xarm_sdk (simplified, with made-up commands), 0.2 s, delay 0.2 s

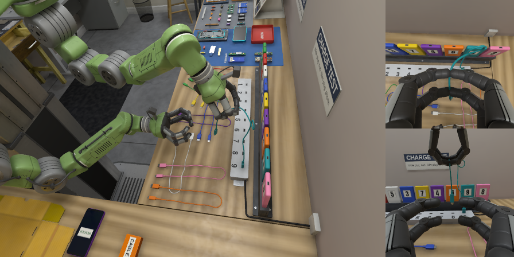R 545 31 160, 100 -1 2, -1 -100 0, 28, tips 18 -22 131, 18 22 131, -18 22 131, -18 -22 131. L 684 30 250, 48 0 -88, 0 -100 0, 0, tips 18 7 131, 18 -6 131, -18 -6 131, -18 6 131. Base. Camera 712 -423 756, -21 58 -78, 98 17 -14
right.set_servo_cartesian([545.2, 31.1, 160.0, -4.4, -88.6, -175.9])
right.set_gripper_position(191)
right.move_thumb(18.3, -21.9, 130.6)
right.move_index(18.4, 22.4, 130.8)
right.move_middle(-18.4, 21.8, 130.7)
right.move_ring(-18.4, -21.8, 130.6)
left.set_servo_cartesian([683.6, 29.5, 249.8, -179.9, -28.9, -0.2])
left.set_gripper_position(0)
left.move_thumb(18.4, 6.7, 131.4)
left.move_index(18.4, -6.3, 131.3)
left.move_middle(-18.4, -5.5, 131.4)
left.move_ring(-18.4, 6.0, 131.2)
base.move(0.0, 0.0, 0.0)

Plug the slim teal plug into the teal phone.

right.set_servo_cartesian([557.5, 30.8, 162.8, -4.6, -89.0, -179.9])
right.set_gripper_position(193)
right.move_thumb(18.3, -22.0, 130.7)
right.move_index(18.4, 22.7, 130.9)
right.move_middle(-18.4, 22.0, 130.8)
right.move_ring(-18.4, -22.0, 130.8)
left.set_servo_cartesian([683.8, 29.7, 249.7, -180.0, -28.9, -0.1])
left.move_thumb(18.4, -1.1, 127.0)
left.move_index(18.4, 5.0, 124.9)
left.move_middle(-18.4, 5.7, 124.5)
left.move_ring(-18.4, -5.2, 124.4)
base.move(0.1, 0.0, 0.0)
